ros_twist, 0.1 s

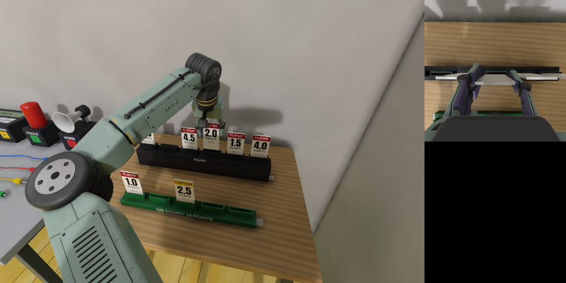R 828 131 185, 38 -1 -92, -1 -100 0, 57. Camera 243 16 543, 81 15 -56, 19 -98 0

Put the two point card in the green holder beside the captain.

twist: {linear: {x: -0.140, y: 0.107, z: 0.037}, angular: {x: 0.00, y: 0.00, z: 0.00}}
gripper: {position: 0.052}
